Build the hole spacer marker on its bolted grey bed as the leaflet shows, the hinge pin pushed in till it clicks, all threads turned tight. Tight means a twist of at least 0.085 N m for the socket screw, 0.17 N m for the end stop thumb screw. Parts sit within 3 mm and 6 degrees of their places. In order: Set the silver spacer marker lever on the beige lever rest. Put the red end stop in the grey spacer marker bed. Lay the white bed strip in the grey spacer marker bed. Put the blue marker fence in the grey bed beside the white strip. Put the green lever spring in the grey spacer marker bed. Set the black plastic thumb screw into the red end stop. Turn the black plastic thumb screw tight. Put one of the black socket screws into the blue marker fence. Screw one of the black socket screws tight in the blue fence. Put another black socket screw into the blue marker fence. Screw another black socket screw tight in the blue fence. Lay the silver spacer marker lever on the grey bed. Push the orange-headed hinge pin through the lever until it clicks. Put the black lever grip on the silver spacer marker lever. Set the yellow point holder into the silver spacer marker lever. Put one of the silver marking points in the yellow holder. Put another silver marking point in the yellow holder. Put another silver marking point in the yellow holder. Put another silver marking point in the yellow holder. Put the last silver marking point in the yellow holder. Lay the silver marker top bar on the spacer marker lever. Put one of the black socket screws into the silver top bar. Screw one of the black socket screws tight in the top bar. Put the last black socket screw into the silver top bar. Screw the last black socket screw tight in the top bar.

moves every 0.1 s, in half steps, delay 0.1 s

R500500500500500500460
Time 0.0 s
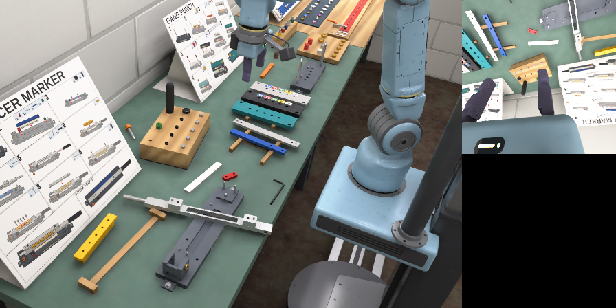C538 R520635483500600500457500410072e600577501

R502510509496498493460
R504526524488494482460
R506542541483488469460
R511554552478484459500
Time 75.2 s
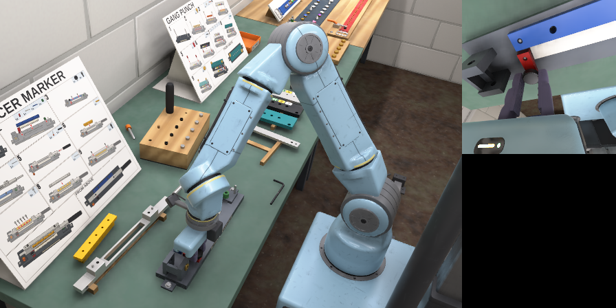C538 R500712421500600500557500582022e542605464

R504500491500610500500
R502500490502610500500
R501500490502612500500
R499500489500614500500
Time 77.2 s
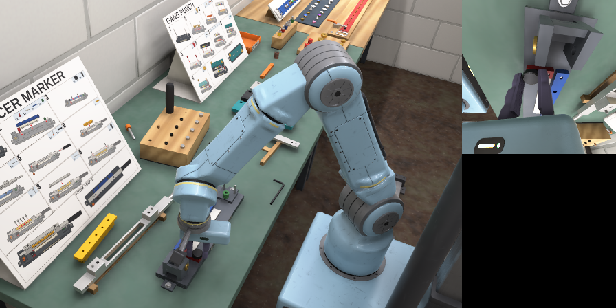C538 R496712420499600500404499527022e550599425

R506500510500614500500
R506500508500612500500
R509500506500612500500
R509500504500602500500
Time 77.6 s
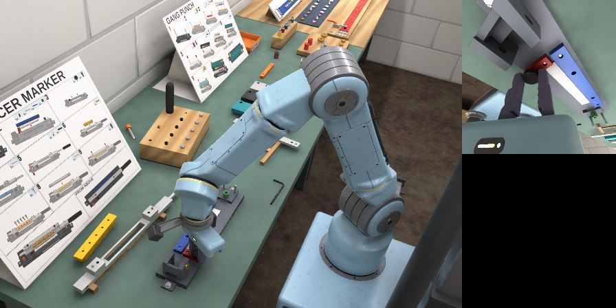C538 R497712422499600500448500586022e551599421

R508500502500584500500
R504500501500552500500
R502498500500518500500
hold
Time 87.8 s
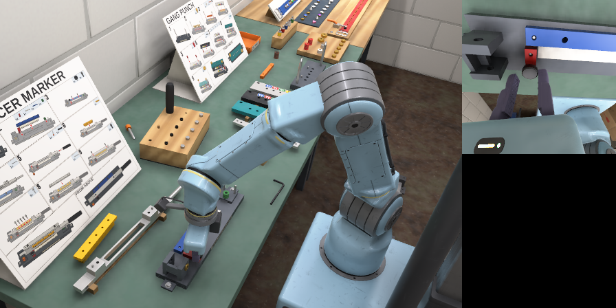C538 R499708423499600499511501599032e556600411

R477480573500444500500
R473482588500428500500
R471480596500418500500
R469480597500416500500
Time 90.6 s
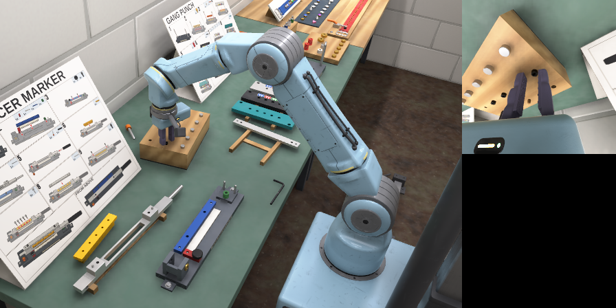C538 R471704509500600500429500430020e533614472

R502502500
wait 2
R500500502500500500481
hold
R500500500
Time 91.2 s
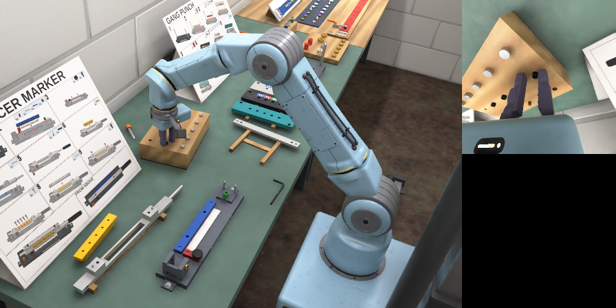C538 R471705509500600500429500430019e533614472

hold
hold
hold
hold
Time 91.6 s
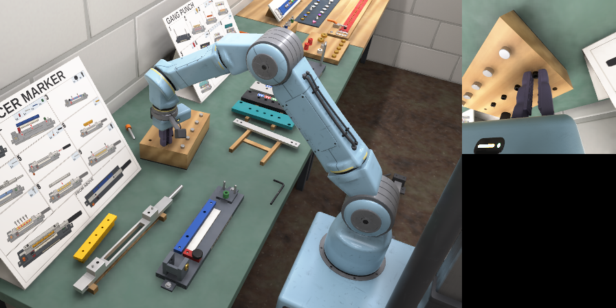C538 R471705509500600500429500430009e533614472

hold
R500492500
R500484500
R500474500
R501468496500496500500
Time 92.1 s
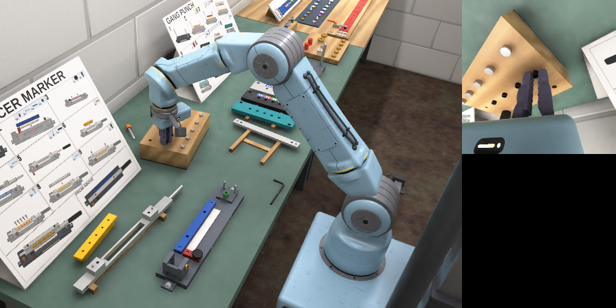C538 R471703509500600500429500430009e533614472

R504472483500472500500
R508482467500444500500
R511492455500422500500
R513496450500410500500
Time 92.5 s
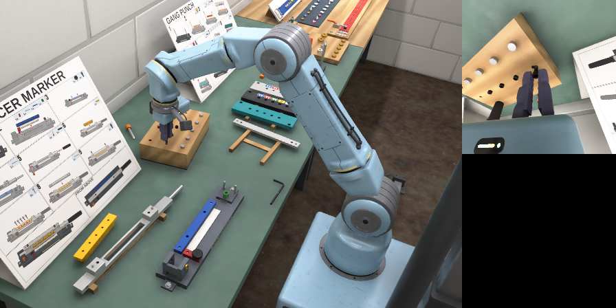C538 R472698505500600500446500416009e537610471

R513498448500406500500
R516500446500404500500
R515502448500404500500
R513504448500404500500
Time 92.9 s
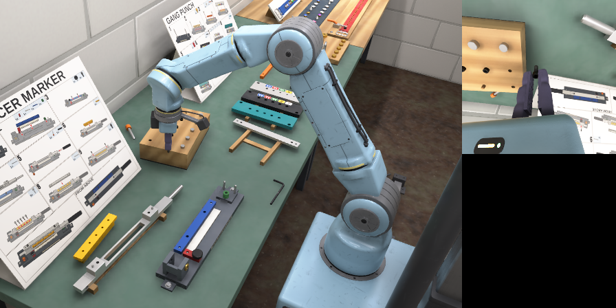C538 R475697494500600500513500401009e543606470

R513504448498402500500
R513504448498404500500
R513506450500406500500
R513506448500406500500
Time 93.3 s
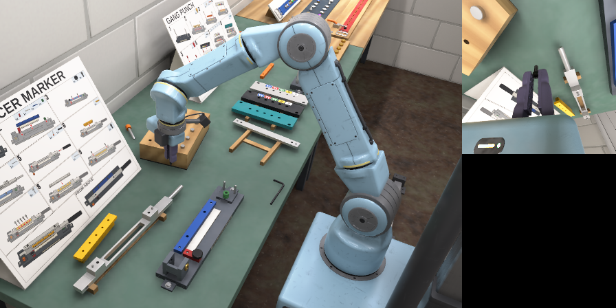C538 R478698483500600500576500435009e547603470

R516506446500402500500
R515508448500402500500
R513508450498406500500
R513508448498406500500
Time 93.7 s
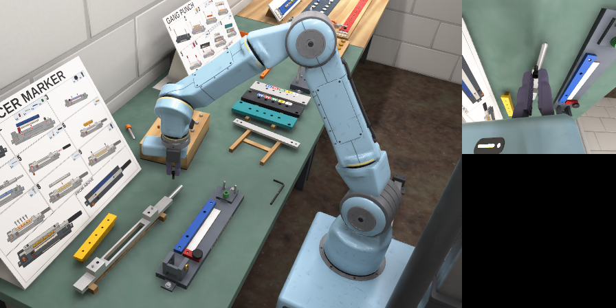C538 R482700471500600501600500503009e549602470

R513510448500402500500
R513510448500402500500
R513510450498406500500
R515510450498404500500
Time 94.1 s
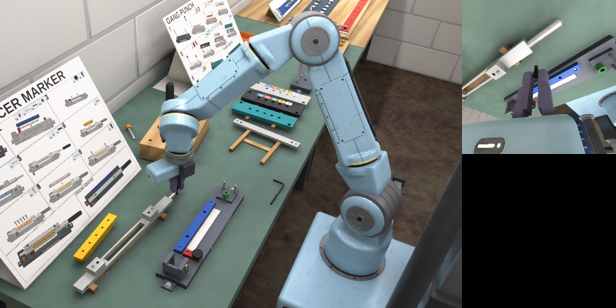C538 R485702460500600501572500569009e550602471

R513510450500404500500
R513510448500406500500
R515512442498414500500e486514513
R516514436498428500500e481522524
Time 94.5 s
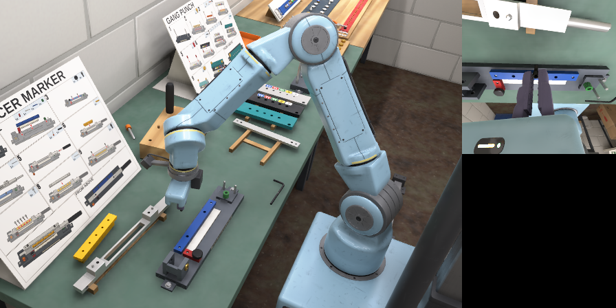C538 R488704449500600500509500600009e549603473

R515514440500460500500e477522519
R513512450e479512501
R508508469
R503504488500500500500
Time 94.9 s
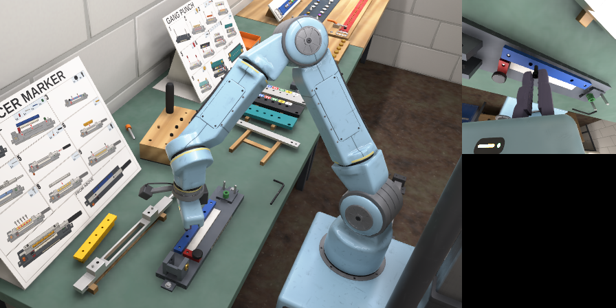C538 R491707436500600500475500597009e544607475

hold
hold
R500502502
R500506502
R500512500
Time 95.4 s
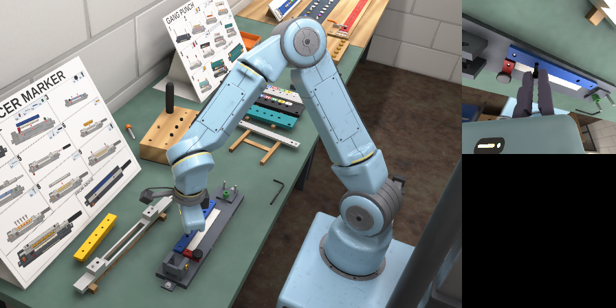C538 R492707435500600500475500597009e544607475

R500518500
R500520500
R500518500
R500510500
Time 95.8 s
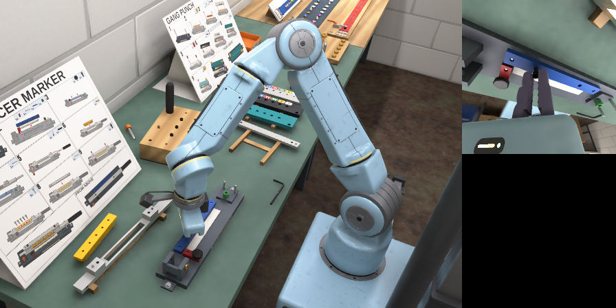C538 R492711435500600500476500597009e541609475

hold
hold
R502502500500534500500
R502502500500568500500
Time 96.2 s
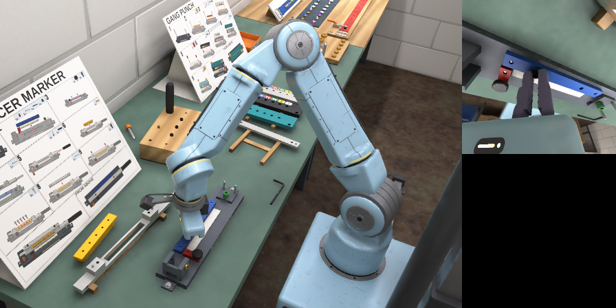C538 R492712435500600500475500597009e541609475

R504502501500590500500
R504502499500604500500
R504502499500608500500
R502502499500614500500
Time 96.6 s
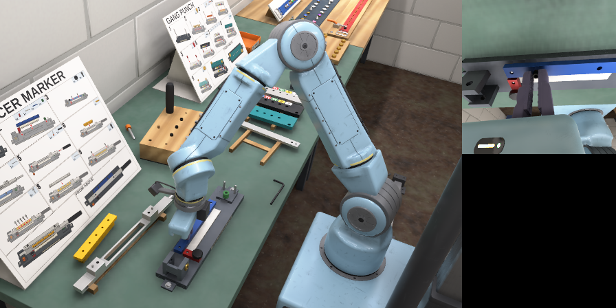C538 R493712434500600499537501593009e542606469

R503502497500612498500
R503502497500612498500
R501502496502612500500
R501502496502614500500
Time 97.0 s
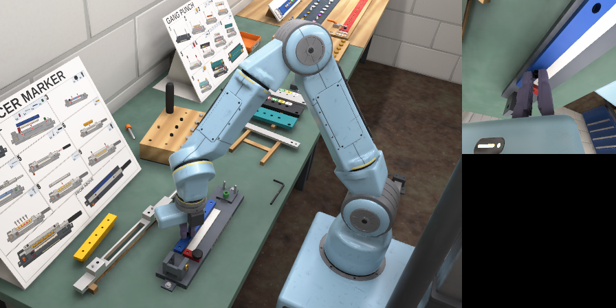C538 R493712434500600499595501532009e544603461

R499502498500616498500
R499502498500614498500
R499502498500612500500
R497502497500614500500
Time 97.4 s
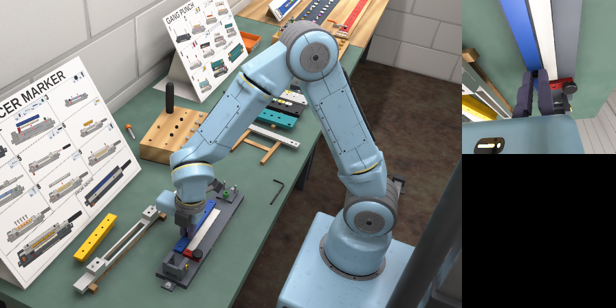C538 R493712433500600499586500449009e545601453

R496500499500612498500
R496500499500614498500
R496500501500614500500
R496500501500614500500
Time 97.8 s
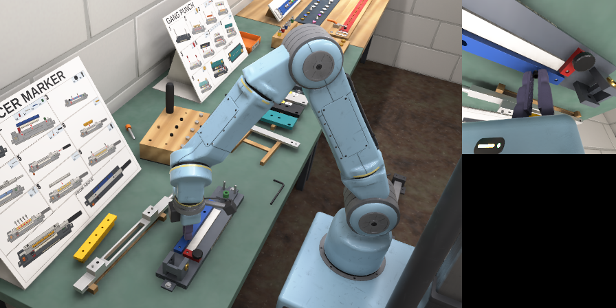C538 R492712432499600500518500402009e545600445

R497500503500612498500
R497500503500614498500
R497500503500616500500
R499500504500614500500
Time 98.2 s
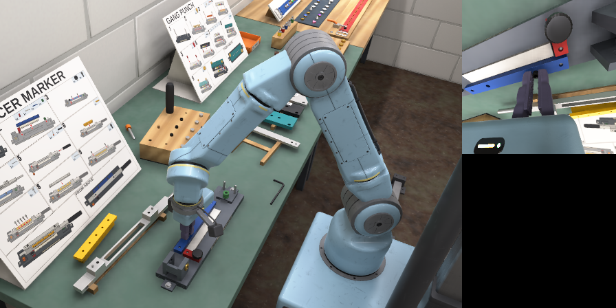C538 R491712433499600500437500422009e546600438

R499500504498612500500
R501500504498614500500
R501500504500616500500
R501500504500614500500
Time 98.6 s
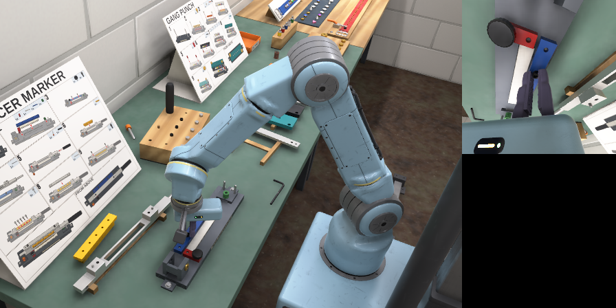C538 R491712433499600500400499497009e546600431

R503500505500612500500
R503500505500612500500
R503500503500612500500
R503500503500612500500
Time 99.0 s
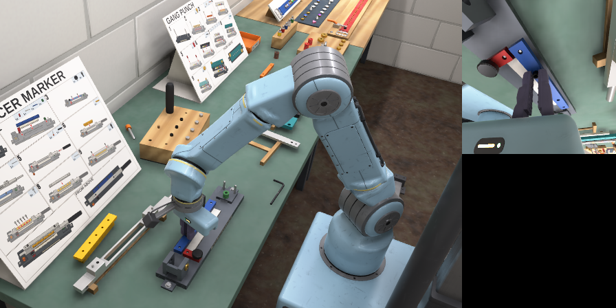C538 R491712434500600500433500574009e546601423

R504500501500602500500
R504500501500582500500e503506474
R502500500500552500500
hold
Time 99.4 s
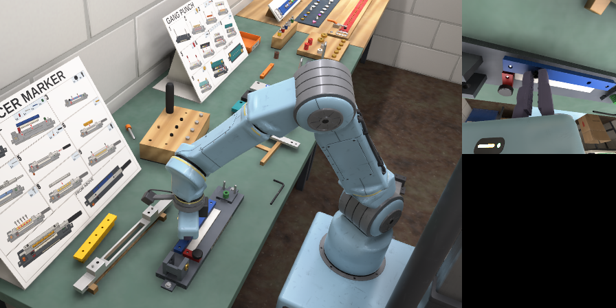C538 R492712434500600500501500600009e547603415

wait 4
R501500502
hold
hold
R501500502500500500510
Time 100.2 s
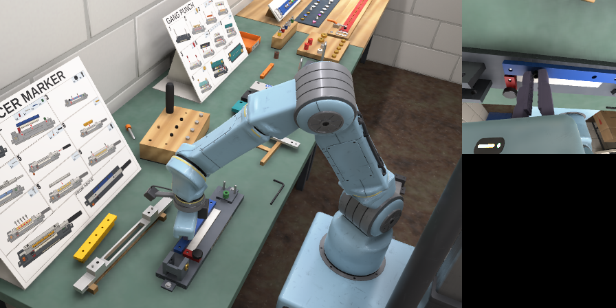C538 R492712434499600500509500600009e547603415

R501500502500500500508
hold
hold
hold
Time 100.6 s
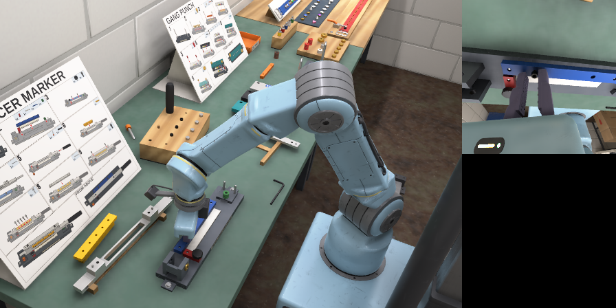C538 R492712435499600500509500600017e547603415

R501500504
R499500506500484500500
R497500505500454500500
R494500500500424500500
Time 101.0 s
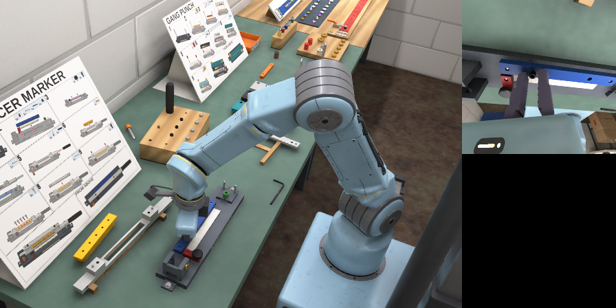C538 R492712436499600500500500600017e547603416

R494500499500402500500
R493500496500390500500
R493500494500386500500
R495500495500388500500
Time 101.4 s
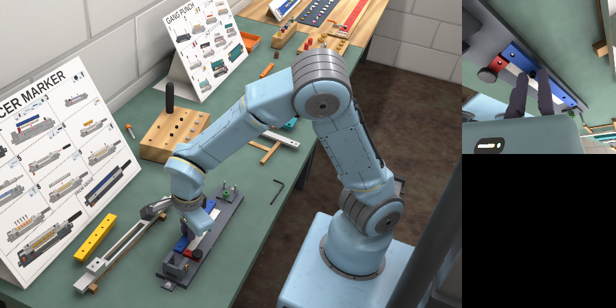C538 R491712435500600500432500573017e546602423

R496500493500386500500
R498500493500386500500
R500500492500386500500
R502500492500386500500
